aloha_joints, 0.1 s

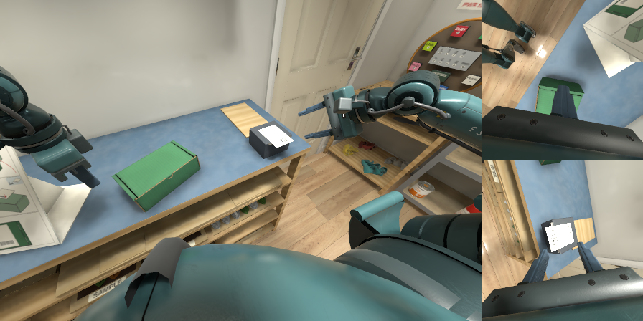R joints 114 107 -102 134 -91 53 -75, 399 -349 173, 69 31 -65, 66 8 74, 56. L joints 117 48 -110 112 -76 84 1, 429 200 141, 5 2 -100, 86 51 6, 0. Torso joints 406. Base. Head -22 46. Camera 104 -30 430, 65 -26 -72, -37 -93 0
[2.046, 0.830, -1.918, 1.947, -1.330, 1.462, 0.016, 0.00, 1.981, 1.867, -1.778, 2.330, -1.585, 0.930, -1.300, 0.51, 0.406, 0.000, 0.000, 0.000, -0.380, 0.801]

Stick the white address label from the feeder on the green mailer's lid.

[2.046, 0.829, -1.918, 1.946, -1.330, 1.462, 0.016, 0.00, 1.968, 1.859, -1.794, 2.328, -1.604, 0.906, -1.295, 0.51, 0.406, 0.000, 0.000, 0.000, -0.378, 0.799]
